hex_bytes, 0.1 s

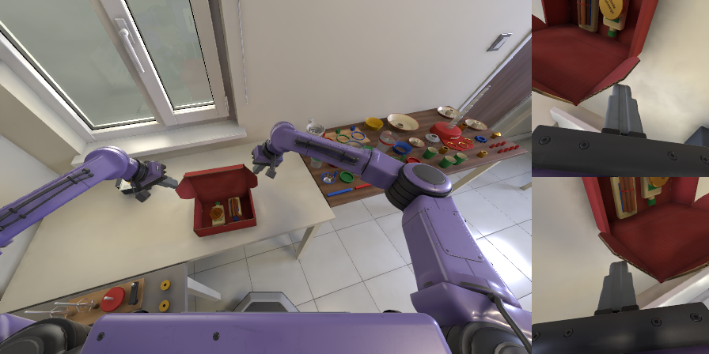R -37 519 445, -43 89 15, -89 -40 -20, 0. L -334 520 378, 33 89 32, -89 41 -20, 0. Base. Head 0 52. Camera 723, 0 78 62, 100 0 0

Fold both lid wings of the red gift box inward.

800800800800800800FFF7F98027FB800800800FFF800800800800800
